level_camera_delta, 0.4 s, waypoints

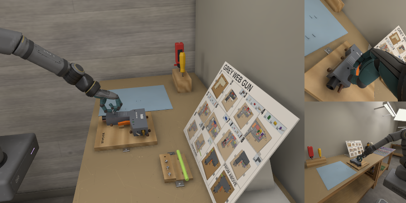R -181 473 934, 10 100 0, 99 -10 10, 1, tips 14 28 90, 15 47 92, 5 37 61. Base. Camera 535, -2 42 91, 100 6 0

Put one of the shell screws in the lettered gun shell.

R503503504500501509499t500500500i500500500m500500500 B500499500
